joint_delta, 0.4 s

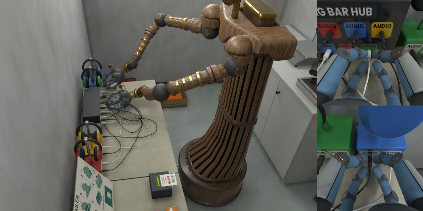R joints 53 87 -129 95 6 -35 -120, 855 -383 55, 79 0 -62, -43 -71 -55, 23, tips 0 -21 179, 21 0 179, 0 21 179, -21 0 179. L joints 1 71 -120 77 0 -77 -105, 838 -128 57, 95 1 -33, 24 -71 67, 22, tips 0 20 179, 20 -1 179, 0 -21 179, -21 0 179. Torso joints 414. Base. Camera 723 1539 1381, -12 -76 -63, -99 15 1

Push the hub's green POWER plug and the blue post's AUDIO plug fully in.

R499499500497501501500499t500501500i499500500m500499500r501500501 L498500502480502520498501t500501500i500502500m500502500r501500500 B500500500
